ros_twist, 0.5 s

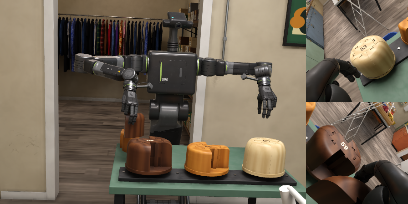R 470 -232 218, 8 -15 -99, 98 19 5, 49, tips 15 13 124, 25 76 125, 7 78 125, -9 41 57, -21 40 52. L 417 423 263, 0 0 -100, -100 0 0, 67, tips 15 -6 125, 24 -88 125, 6 -88 125, -10 -40 66, -21 -39 60. Base. Camera 2022 -219 623, -98 6 -20, 5 100 5

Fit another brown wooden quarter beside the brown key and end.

right_twist: {linear: {x: 0.168, y: 0.102, z: 0.092}, angular: {x: 0.00, y: -0.02, z: -0.03}}
right_gripper: {position: 0.034}
right_thumb: {thumb_x: 0.000, thumb_y: 0.000, thumb_z: 0.000}
right_index: {index_x: 0.000, index_y: 0.000, index_z: 0.000}
right_middle: {middle_x: 0.000, middle_y: 0.000, middle_z: 0.000}
right_ring: {ring_x: -0.002, ring_y: 0.002, ring_z: -0.002}
right_little: {little_x: -0.001, little_y: 0.002, little_z: -0.002}
left_twist: {linear: {x: 0.001, y: 0.001, z: -0.001}, angular: {x: 0.00, y: 0.00, z: 0.00}}
left_gripper: {position: 0.067}
left_thumb: {thumb_x: 0.000, thumb_y: 0.000, thumb_z: 0.000}
left_index: {index_x: 0.000, index_y: 0.000, index_z: 0.000}
left_middle: {middle_x: 0.000, middle_y: 0.000, middle_z: 0.000}
left_ring: {ring_x: 0.000, ring_y: 0.000, ring_z: 0.000}
left_little: {little_x: 0.000, little_y: 0.000, little_z: 0.000}
cmd_vel: {linear: {x: 0.000, y: 0.000}, angular: {z: 0.000}}
